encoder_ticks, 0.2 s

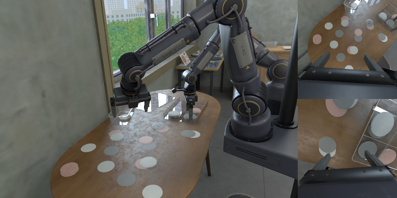R joints -16 57 6 96 -39 40 12, 459 -30 839, 0 0 -100, 65 -76 1, 110. L joints 17 10 -36 95 28 61 -98, 394 478 1065, 44 -27 -86, -53 -85 0, 110. Torso joints 549. Base. Camera -167 956 1398, 65 -67 -37, -73 -68 -6
1865,2698,2116,3145,1604,2508,2186,110,2242,2159,1641,3130,2368,2742,929,110,549,0,0,2048

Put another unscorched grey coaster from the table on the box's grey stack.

1803,2718,2098,3148,1633,2489,2321,110,2242,2159,1641,3130,2368,2743,930,110,549,0,0,2048
